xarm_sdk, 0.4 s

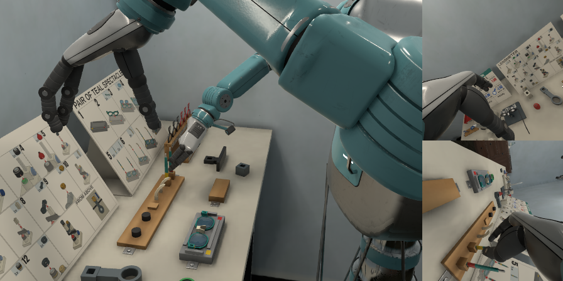R 519 -238 839, 57 -6 -82, 17 98 5, 7, tips 15 31 124, 15 62 125, 6 43 75. L 529 294 1177, 0 0 -100, -100 0 0, 96, tips 15 12 123, 21 -106 124, 4 -106 125. Base. Camera 383 766 1361, 3 -91 -41, -100 -4 1
right.set_servo_cartesian([519.4, -237.9, 839.0, 176.2, 34.9, 167.8])
right.set_gripper_position(59)
right.move_thumb(15.1, 31.2, 124.4)
right.move_index(15.3, 62.4, 125.1)
right.move_middle(6.5, 43.5, 74.7)
left.set_servo_cartesian([529.5, 294.2, 1177.5, 180.0, 0.0, -89.9])
left.set_gripper_position(850)
left.move_thumb(15.2, 12.0, 123.1)
left.move_index(21.2, -105.7, 124.2)
left.move_middle(4.1, -106.2, 125.3)
base.move(0.0, 0.0, 0.0)

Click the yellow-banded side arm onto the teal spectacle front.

right.set_servo_cartesian([528.5, -238.2, 828.8, 176.3, 34.9, 167.8])
right.set_gripper_position(57)
right.move_thumb(14.9, 30.7, 124.0)
right.move_index(15.8, 61.9, 125.6)
right.move_middle(6.5, 43.4, 74.7)
left.set_servo_cartesian([529.5, 294.2, 1177.4, 180.0, 0.0, -89.9])
base.move(0.2, 0.1, 0.0)
